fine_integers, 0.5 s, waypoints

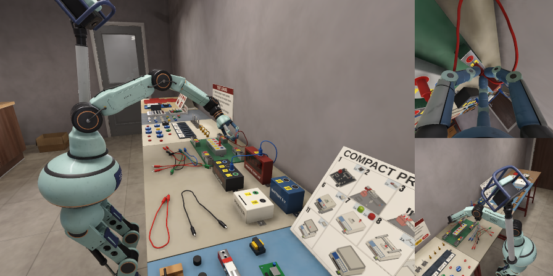R 702 42 96, 38 -63 -68, 34 -59 73, 8, tips 0 -16 146, 9 4 144, -9 4 145. Base. Camera 242 -1034 499, 25 91 -33, 96 -27 -1
70221,4163,9649,22538,6086,2884,780,0,-1567,14642,929,389,14442,-917,389,14458,0,0,0

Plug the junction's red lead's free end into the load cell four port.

70114,3681,8523,22564,6086,2913,0,0,-1598,14630,350,249,14163,-324,264,14194,56,50,-3
